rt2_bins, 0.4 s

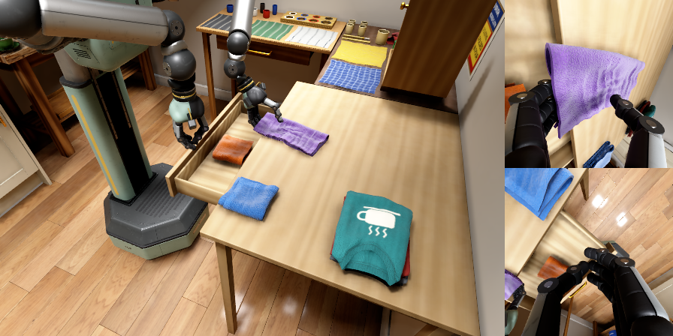R 482 -234 942, -1 0 -100, -71 -71 0, 0, tips 0 -8 144, 23 3 146, 0 6 148, -23 2 146. L 613 86 829, 64 -7 -77, 77 -7 64, 66, tips 0 42 145, 23 -43 147, 0 -41 147, -23 -41 147. Base. Camera 905 -811 1508, -27 66 -70, 92 38 1

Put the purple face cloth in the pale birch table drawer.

0 128 128 128 128 128 128 255 128 128 128 128 128 128 128 128 128 128 128 128 123 129 127 128 128 128 189 128 117 128 128 128 128 128 139 128 128 139 128 128 128 128
